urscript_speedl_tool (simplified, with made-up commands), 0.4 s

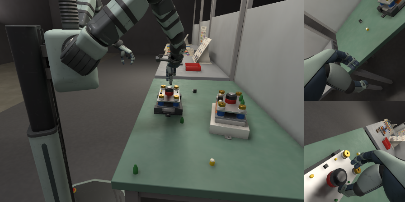R 92 257 929, 0 100 0, -5 0 100, 53, tips 13 7 105, 20 72 106, 5 72 106, -8 34 55. L -163 232 1283, 1 100 0, -100 1 -3, 37, tips 12 -15 105, 20 -64 105, 5 -64 105, -8 -34 55. Base. Camera 1248, 0 37 93, 100 -1 0

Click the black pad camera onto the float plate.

right: speedl(in_tool([0.000, -0.005, 0.000, -0.01, 0.00, 0.00]), a=5)
right: rq_move(87)
right: set_thumb([0.000, 0.000, 0.000])
right: set_index([0.000, 0.000, 0.000])
right: set_middle([0.000, 0.000, 0.000])
right: set_ring([0.000, 0.000, 0.000])
left: speedl(in_tool([0.005, 0.000, -0.003, 0.00, 0.00, 0.00]), a=5)
left: rq_move(137)
left: set_thumb([0.000, 0.000, 0.000])
left: set_index([0.000, 0.000, 0.000])
left: set_middle([0.000, 0.000, 0.000])
left: set_ring([0.000, 0.000, 0.000])
set_base([0.041, 0.086, -0.238])
